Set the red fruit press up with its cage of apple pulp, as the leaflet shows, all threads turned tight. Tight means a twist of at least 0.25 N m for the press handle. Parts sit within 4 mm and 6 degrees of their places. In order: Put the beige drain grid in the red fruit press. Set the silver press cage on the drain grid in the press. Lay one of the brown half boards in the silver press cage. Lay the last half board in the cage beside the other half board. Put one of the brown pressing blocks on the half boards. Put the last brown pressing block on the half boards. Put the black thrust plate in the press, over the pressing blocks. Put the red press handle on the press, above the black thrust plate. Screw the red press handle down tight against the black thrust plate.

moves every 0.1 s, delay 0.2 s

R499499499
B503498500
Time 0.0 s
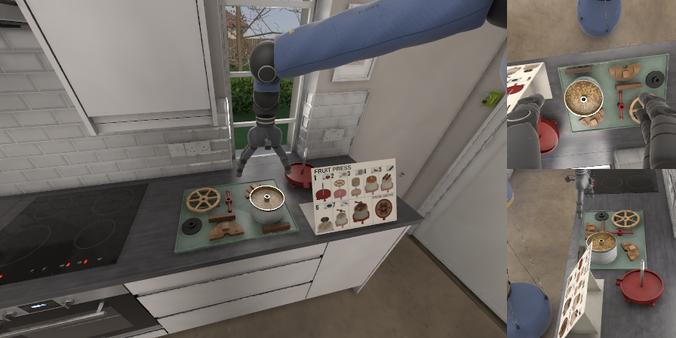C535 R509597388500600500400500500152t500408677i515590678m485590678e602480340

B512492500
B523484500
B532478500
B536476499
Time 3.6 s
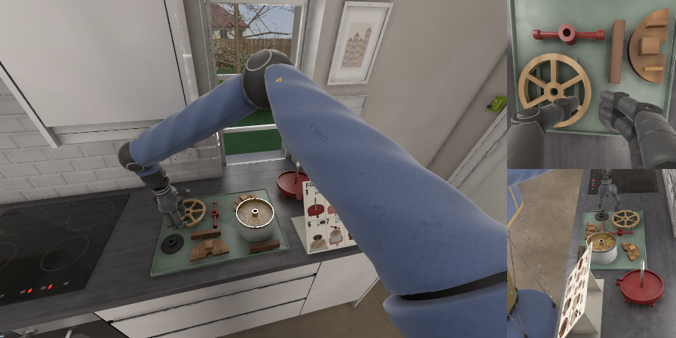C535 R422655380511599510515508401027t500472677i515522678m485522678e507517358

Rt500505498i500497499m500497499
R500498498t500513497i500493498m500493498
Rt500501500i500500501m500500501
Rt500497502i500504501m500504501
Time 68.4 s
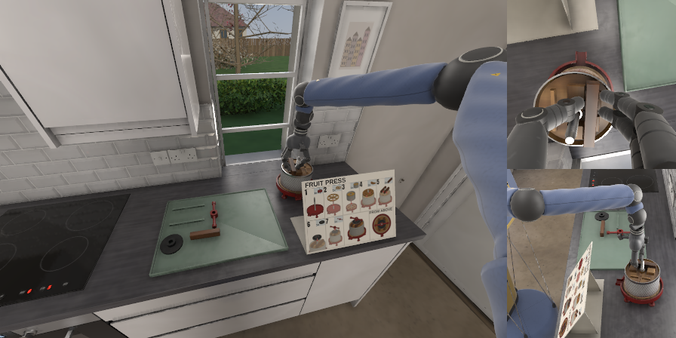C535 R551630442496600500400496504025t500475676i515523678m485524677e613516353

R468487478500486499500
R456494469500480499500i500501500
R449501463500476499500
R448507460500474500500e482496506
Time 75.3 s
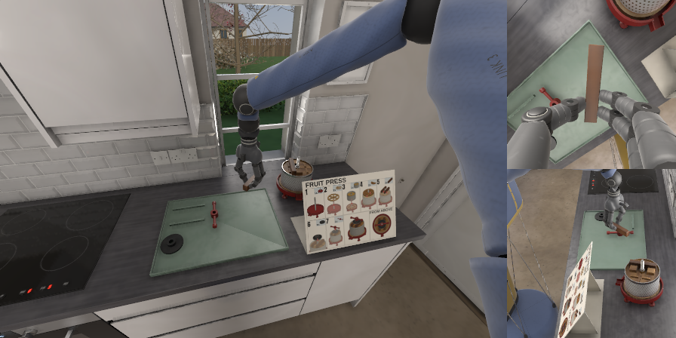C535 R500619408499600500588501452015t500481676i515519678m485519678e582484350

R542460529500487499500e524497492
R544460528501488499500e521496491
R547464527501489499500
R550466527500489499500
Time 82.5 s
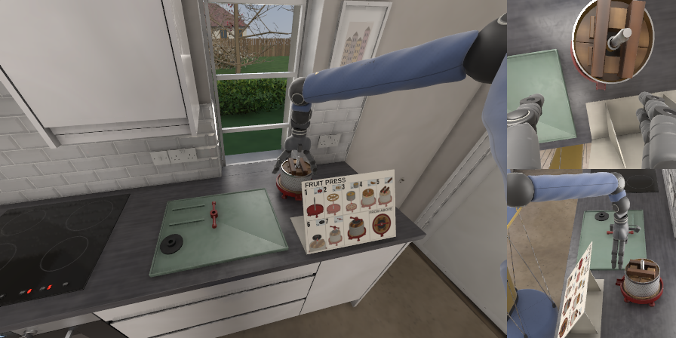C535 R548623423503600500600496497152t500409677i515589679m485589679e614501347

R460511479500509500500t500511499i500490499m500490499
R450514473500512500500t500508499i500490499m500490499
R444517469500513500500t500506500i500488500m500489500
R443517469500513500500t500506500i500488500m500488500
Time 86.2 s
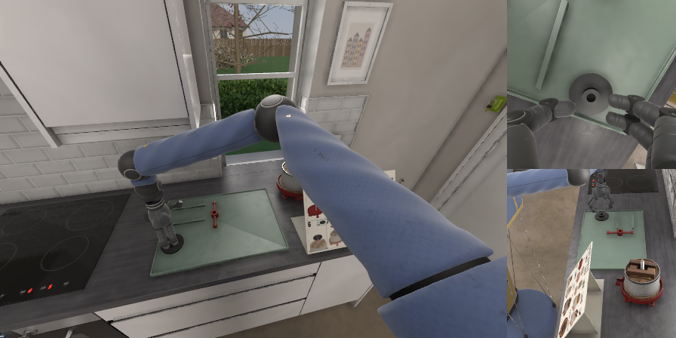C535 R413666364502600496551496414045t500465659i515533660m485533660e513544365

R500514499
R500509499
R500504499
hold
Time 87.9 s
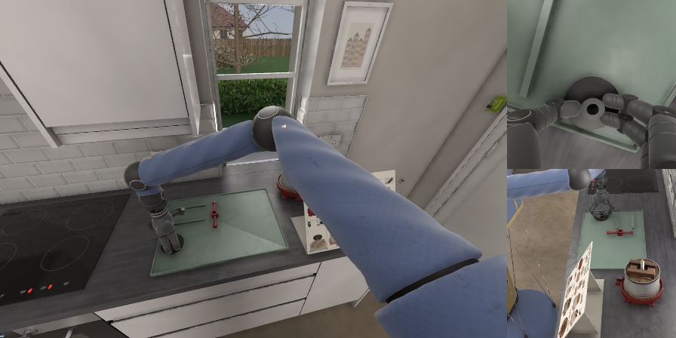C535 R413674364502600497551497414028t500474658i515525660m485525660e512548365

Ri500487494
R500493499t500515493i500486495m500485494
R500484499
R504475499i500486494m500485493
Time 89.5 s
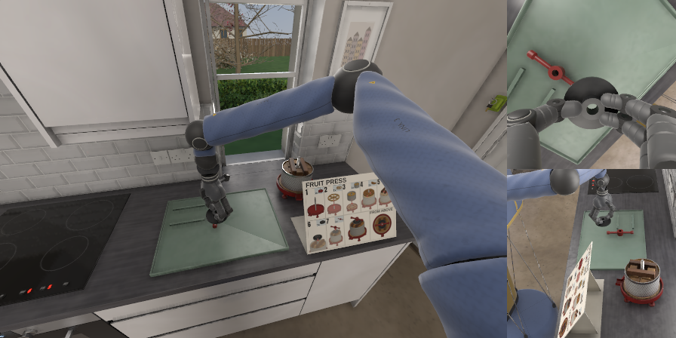C535 R468644382502600498573497432025t500475658i515523660m485523661e566520367

R552477532500489499500e542481488
R551476534500489500500e538482487
R551475535500489500500
R551476537500489499500
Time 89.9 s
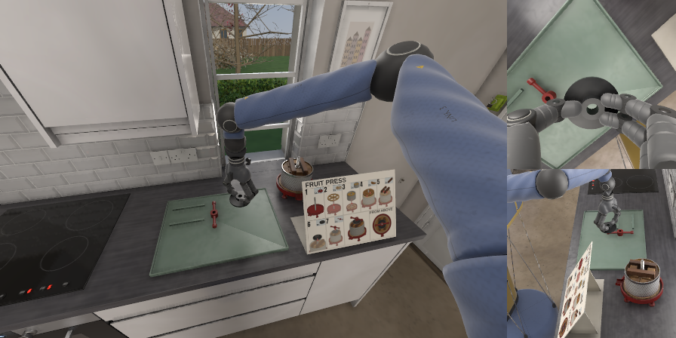C535 R491634396502600498583497444025t500475658i515523660m485523661e584512362

R549477537501489499500
R548477539501489499500
R548477539501488499500e517487490
R548478540500488499500e512487491
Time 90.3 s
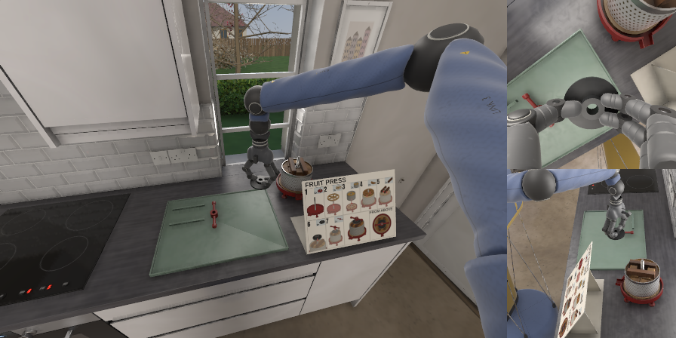C535 R512625412503600498591497459025t500475658i515523660m485523661e596506356

R547479541500488500500e509490493
R547480542501488500500e506493495
R548483542501487499500e502496497
R548487540501487499500e499498499
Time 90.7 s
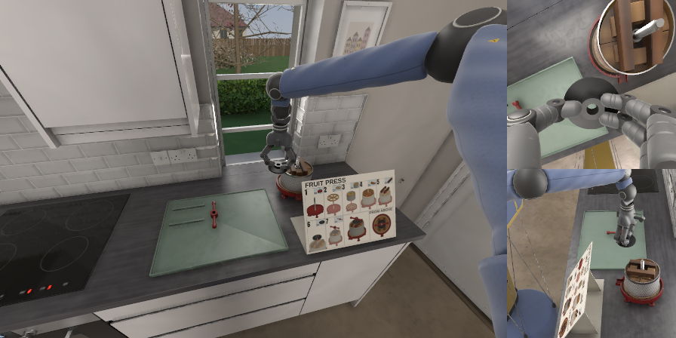C535 R534617430503600498597497476025t500475658i515523660m485523661e602501352

R547491538501488499500e497501501
R539497531501490499500
R528504520501493499500
R515506511501496499500
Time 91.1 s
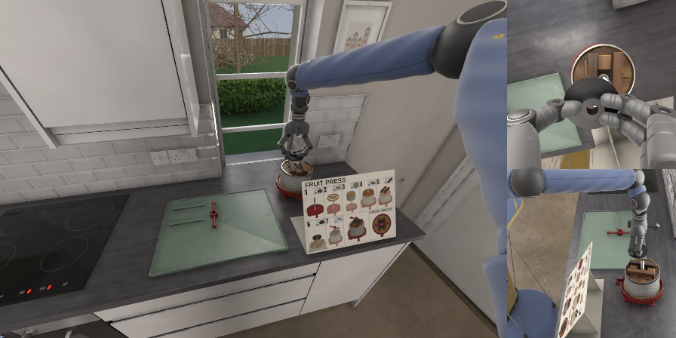C535 R554614446503600499600497493025t500475658i515523660m485523661e601500352

R505503503501498499500
hold
hold
hold
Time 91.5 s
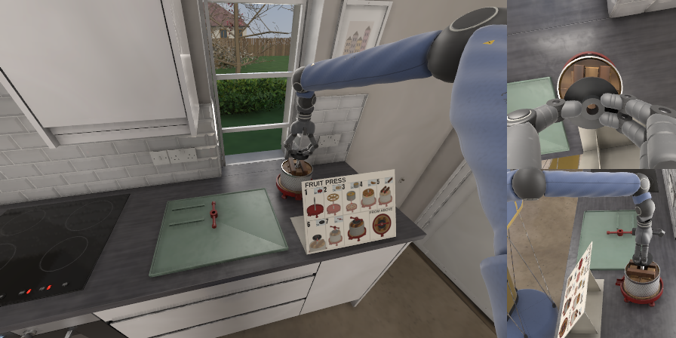C535 R558617449504600499600496497025t500475658i515523660m485523661e601501352

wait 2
R498497499
hold
R498497498
R498497498
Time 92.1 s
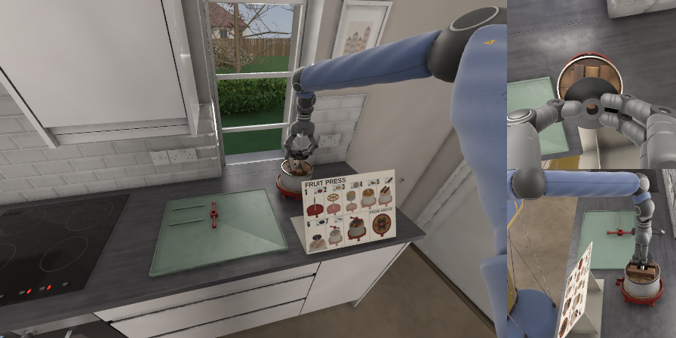C535 R558617449504600500600496497025t500475658i515523660m485523661e601501352

hold
R499498499
R499501499500500499500
R499504499500500498500m500485492
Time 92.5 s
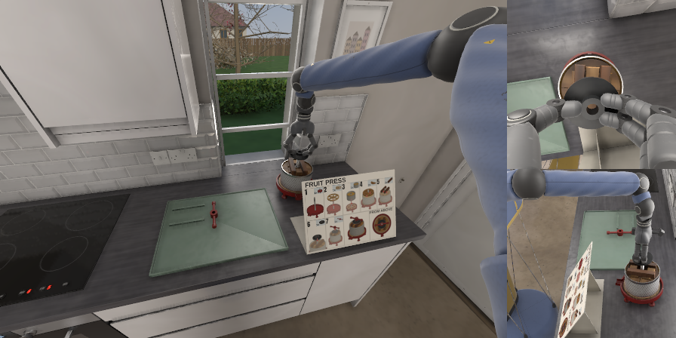C535 R558617449504600500600496497025t500475658i515523660m485523661e601502353

R498505499500500498500
R498505498
R499505498
R499506498
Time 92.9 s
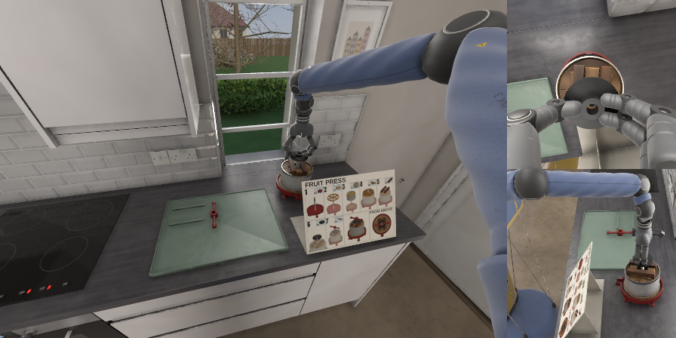C535 R558620449506600500600494497025t500475658i515523660m485523661e600503354

R499508498
R499510498
R499511499
R499511499
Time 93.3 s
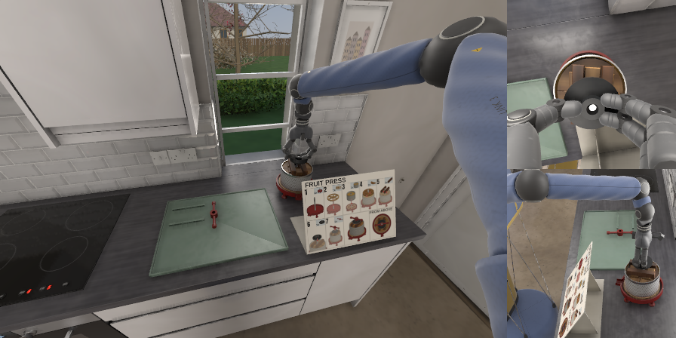C535 R558624449506600499600494497025t500475658i515523660m485523661e600505355

R499509499
R499506498
R499502498
hold
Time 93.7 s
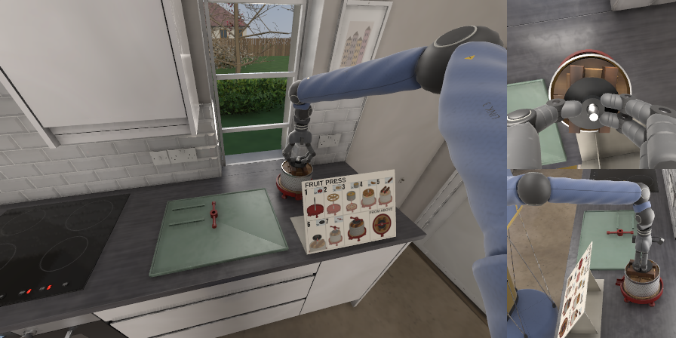C535 R558629449506600499600494497025t500475658i515523660m485523661e601508355

hold
R499499499t500508497i500493497m500492496
Rt500500501i500499500m500499500
Rt500498500i500501500m500501500
Rt500497500i500503500m500503500
Rt500496500i500504500m500504500
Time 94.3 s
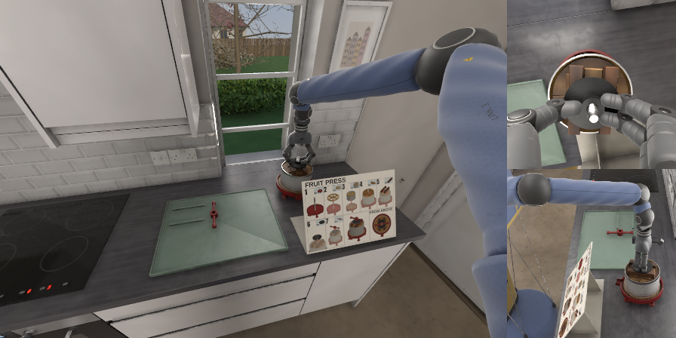C535 R558629449506600500600494497027t500474658i515524661m485523661e601508356

Rt500492502i500509500m500509500
Rt500490500i500509499m500509499
Rt500490501i500506499m500506499
Rt500492500
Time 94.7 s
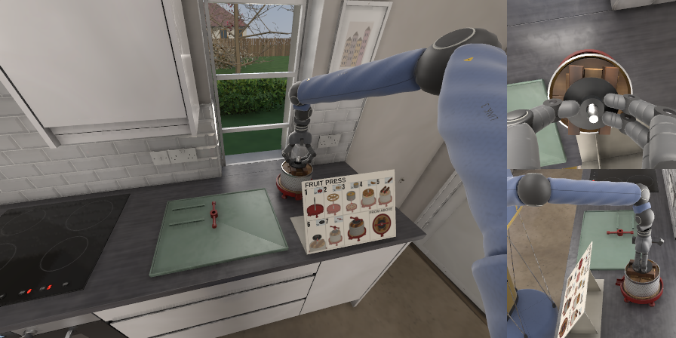C535 R558629449506600500600494497037t500469658i515530661m485529661e601509356

Rt500494501
hold
Rt500498502
R498494498t500499502
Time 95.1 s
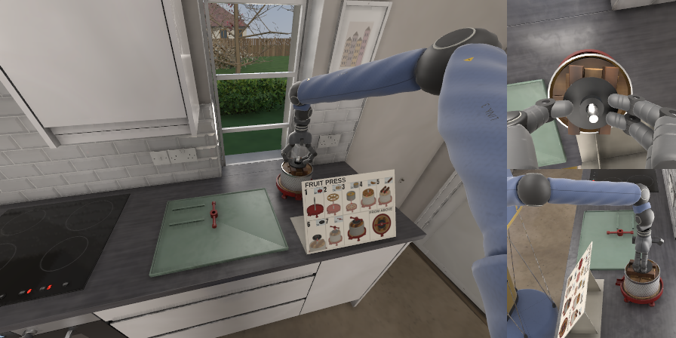C535 R558629449506600500600494497050t500461658i515534660m485533660e601509356

R498484498t500500502
R495475497t500503500
R490468493t500505499
R480472488502499500500
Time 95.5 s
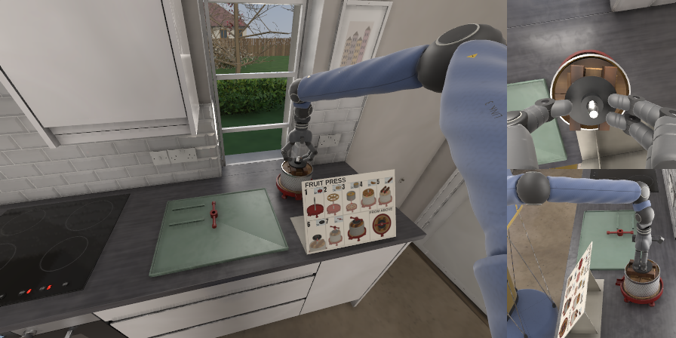C535 R557624449506600500600494497050t500461660i515534660m485533660e600505354

R469481482503498500500
R459495476503497501500e497495499
R450507472503496501500e495500502
R446517470504496501500e493506505
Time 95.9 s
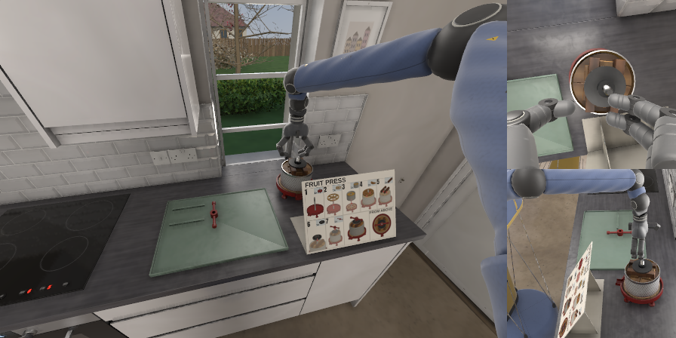C535 R545617442505600504600495500046t500465659i515534660m485533660e601500352

R446522470504496501500e491511508
R446525470504497502500e488514510
R447526470503497502500e485515511
R448528470503496502500e482516512
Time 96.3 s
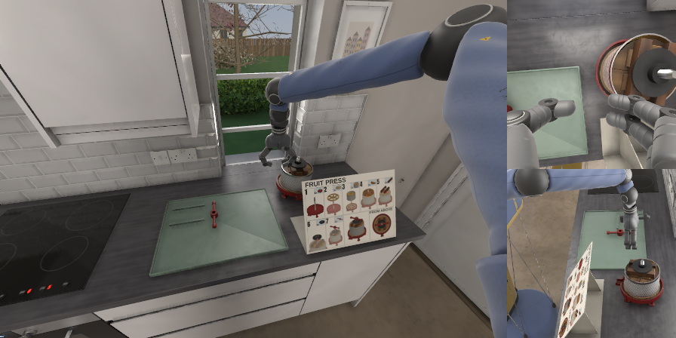C535 R523626431504599510600495505046t500465659i515534660m485533660e596502355

R448528471503496502500
R448527471504497502500
R448529470503497502500
R449528470503497502500
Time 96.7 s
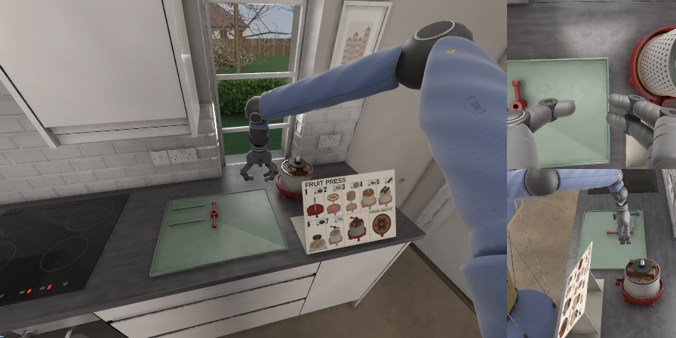C535 R501638419502599515599497510046t500465659i515534660m485533660e586508360

R448528471503497502500
R448527471503497502500e464518511
R448527471503497502500
R448525472503498501500
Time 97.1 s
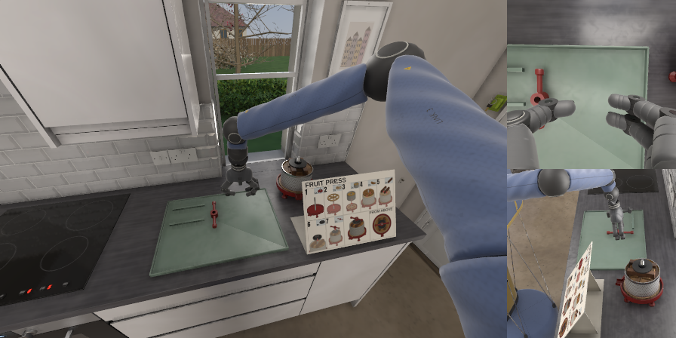C535 R479651407499598519599499514046t500465659i515534660m485533660e572516365

R448523474503498501500
R453518481502498501500
R463512490
R476505497501499501500
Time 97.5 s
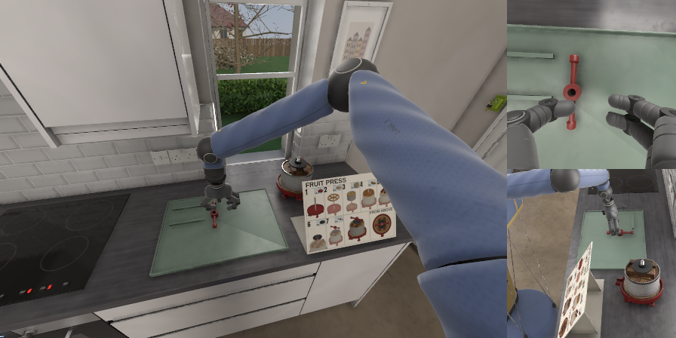C535 R458661398497597523599499517046t500465659i515534660m485533660e553523369

R490501498
R498499499
hold
hold
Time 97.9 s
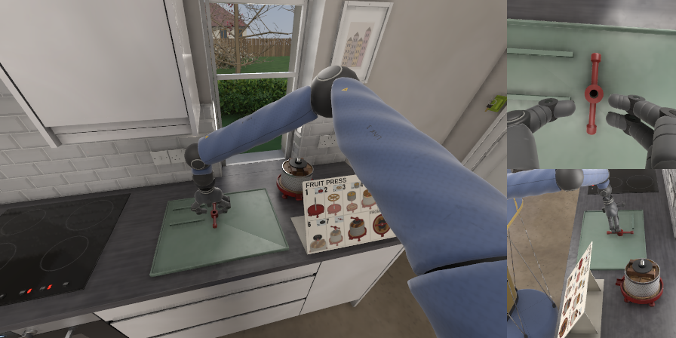C535 R452663397496597523598500518046t500465659i515534660m485533660e548525369

R499506506500501500500
R499514512
R499520510500501500500
R499520504
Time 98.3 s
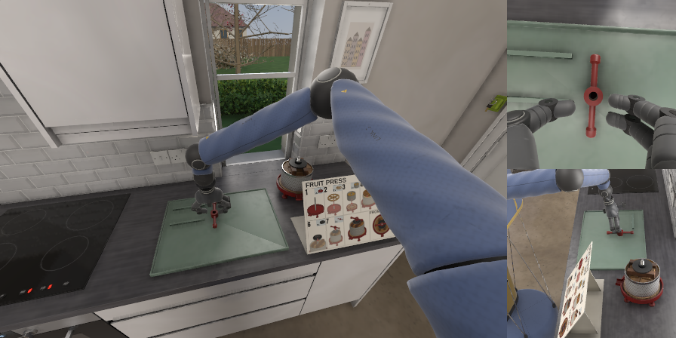C535 R452666400496597523599500517046t500465659i515534660m485533660e548528370

R499516500
R499510499
R499505498
hold
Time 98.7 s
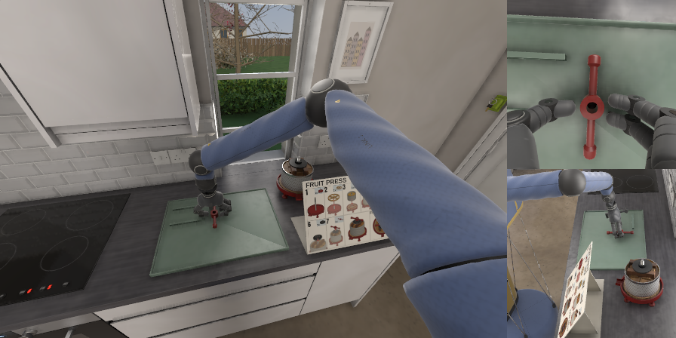C535 R452673401496597523599500517046t500465659i515534660m485533660e547533370

hold
Rt500503500i500496500m500496500
Rt500504500i500495500m500495500
Ri500495500m500495500
Rt500506500i500495500m500495500
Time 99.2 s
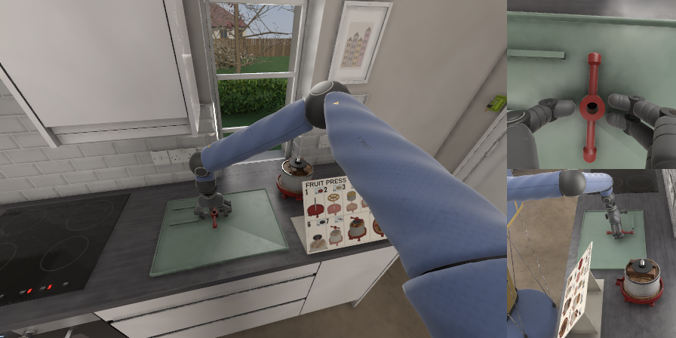C535 R452674401496597523599500517045t500465659i515533660m485533660e547534370

Ri500495500m500495500
Rt500504500i500495500m500495500
Rt500503500i500495500m500495500
Rt500498500i500501500m500495500
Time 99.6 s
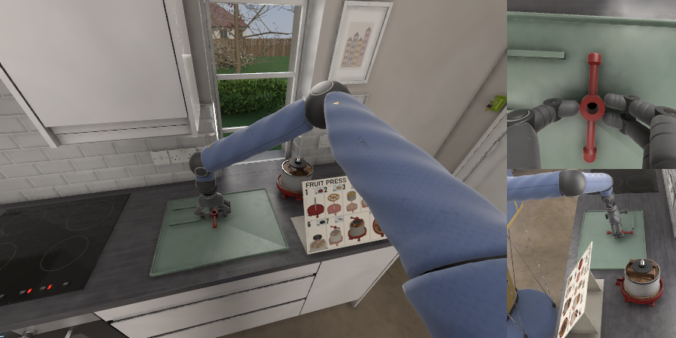C535 R452674401496597523599500517031t500472659i515526660m485526660e547534370

Ri500501500m500495500
Rt500502498i500497499m500498499
Rt500510496i500491497m500494497
Rt500511495m500494496
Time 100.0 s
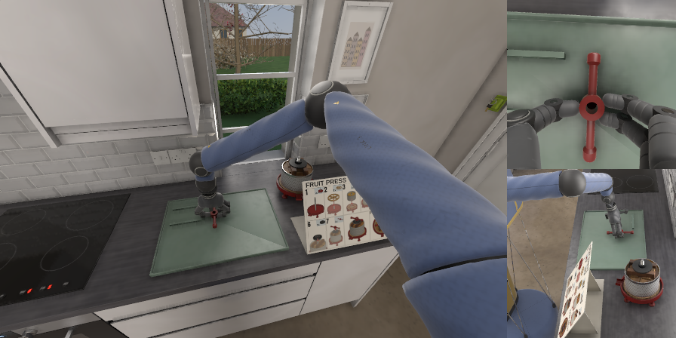C535 R452674401496597523599500517030t500471659i515526660m485521660e547534370

R499498500t500509497m500494497
R499492500t500509496i500492496m500493496
R501486499t500511496i500491496m500491496e504492499
R507483498t500512494i500489495m500491495e510489499
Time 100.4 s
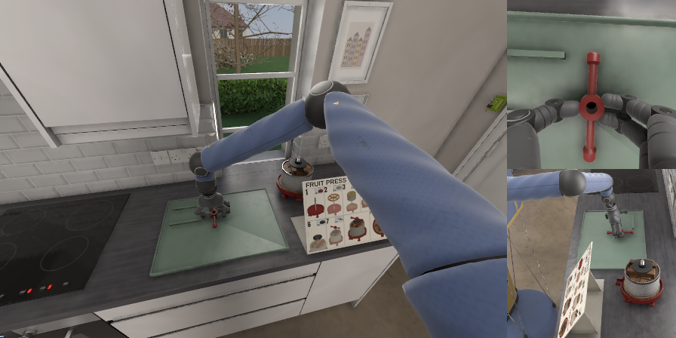C535 R452673401496597523599500517026t500473658i515523660m485521660e547533370

R517482498500501500500t500514493i500487494m500490495e518488499
R533481500t500515492i500486493m500488494e533486498
R548481503500502500500e545485497
R557479508500503500500t500517492i500484493m500486494e553482494
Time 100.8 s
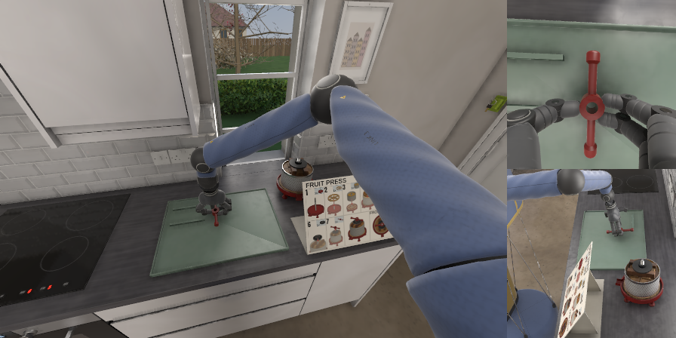C535 R457667401496597523599500516025t500474658i515523660m485520659e555527369

R558474514
R555472518500502500500
R553470521500503500500
R551469523500503499500
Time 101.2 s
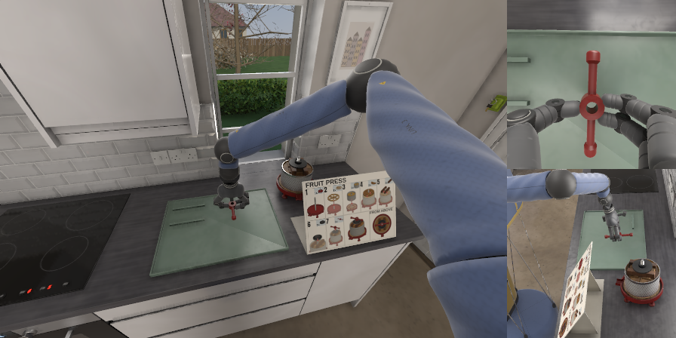C535 R478659404496597524599500513025t500474658i515523660m485520660e572521367

R549468526500503499500e539482485
R548466528500503499500e535482484
R547465529500503499500e533484484
R545464531500503500500e530487485
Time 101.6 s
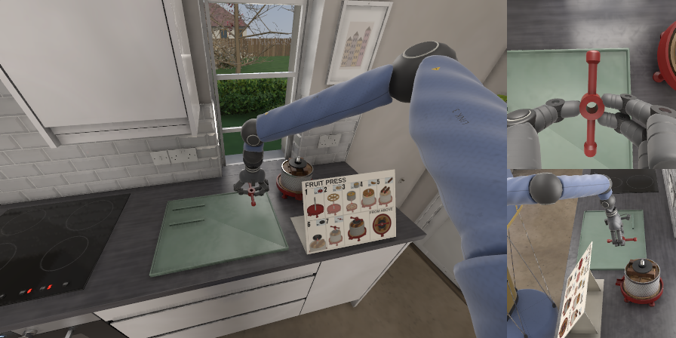C535 R500647414497597524600501509025t500474659i515523660m485520660e592513360

R544465531500503500500e526488486
R545466532500503499500e522489487
R545466532500503499500e519490487
R545467532500503500500e517491488
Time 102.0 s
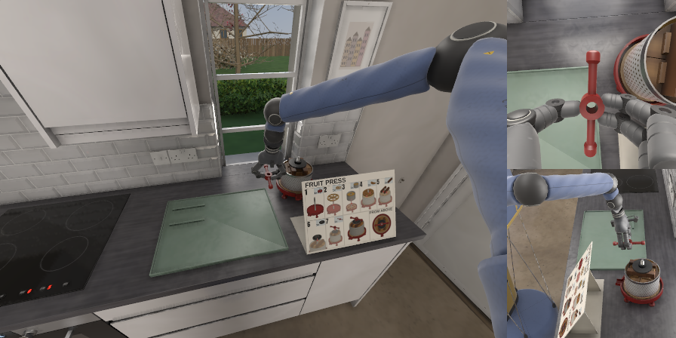C535 R522632429498597524600501505025t500474659i515523660m485520660e607505352

R547470531501503500500
R548474529501503499500
R547481524500503499500
R537490516500503499500
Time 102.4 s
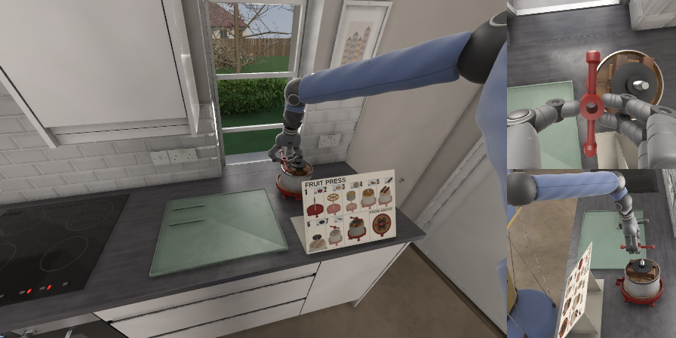C535 R543619443499597524600501500025t500474659i515523660m485520660e615501346

R526498508501502499500
R512501501
hold
hold
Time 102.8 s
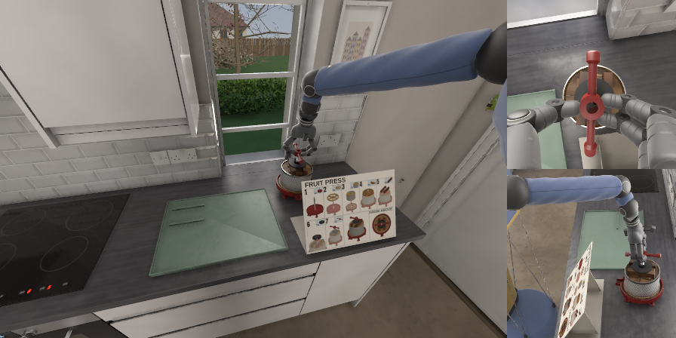C535 R558617449500597523600501497025t500474659i515523660m485520660e619501344

hold
hold
R499499499499500499500
R499499499497500499500e494509508
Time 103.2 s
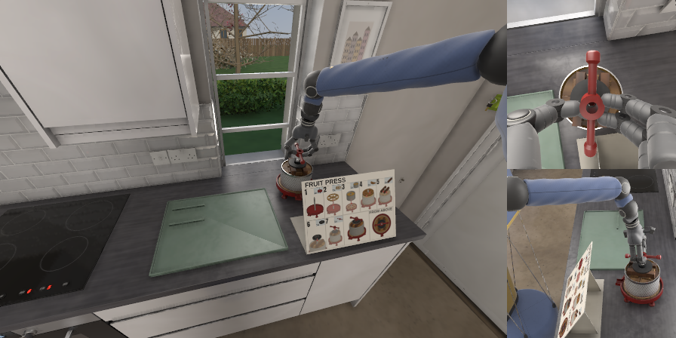C535 R558617449501597524600500497025t500474659i515523660m485520660e620501344

R498499499496500499500e494513509
R498500499496500499500e493513509
R498501498496500498500
R498499498497500498500
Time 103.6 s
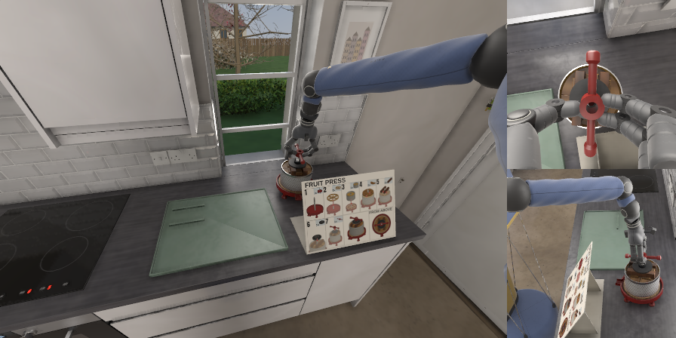C535 R558617449502598520600499497025t500474659i515523660m485520660e618504346

R498500498498500499500
R499502498498500499500
R500504498
R499504499
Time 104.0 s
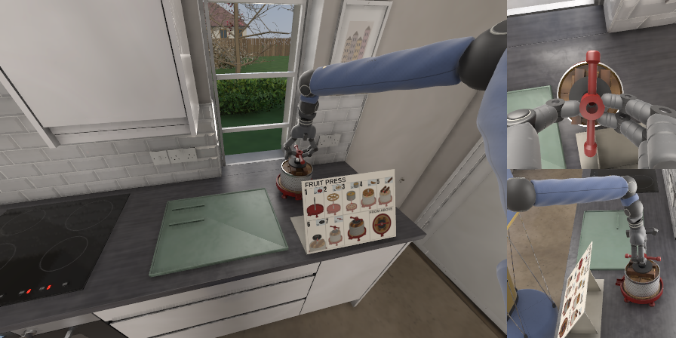C535 R558619448503599515600497497025t500474659i515523660m485520660e615505348

R499504499
R499497498
hold
hold
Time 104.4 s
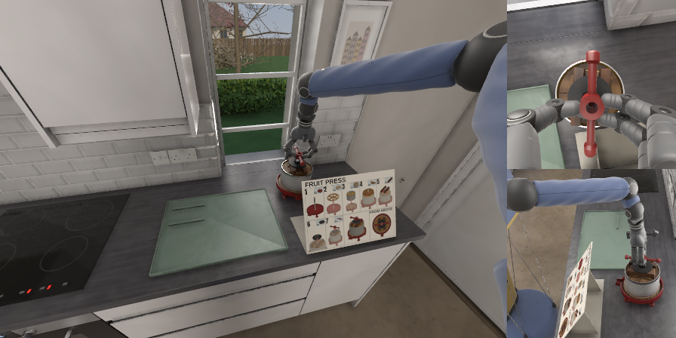C535 R558620449504599515600497497025t500474659i515523660m485520660e614506349

Ri500484491
hold
hold
R498498499500507500500
R498498499500514500500
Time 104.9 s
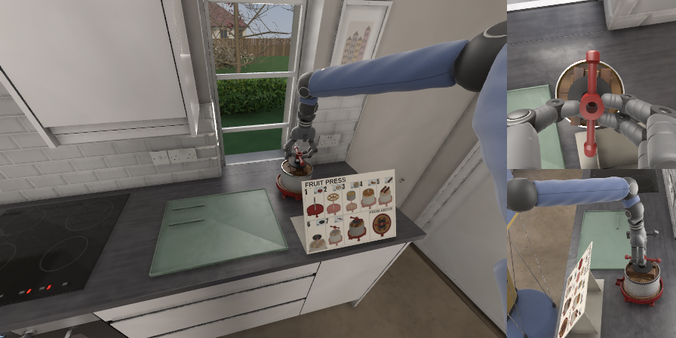C535 R558620448504599514600497497025t500474659i515523660m485520660e614505349

R498498499500523500500
R498498499500532500500
R497498500500542500500
R497498500500548500500
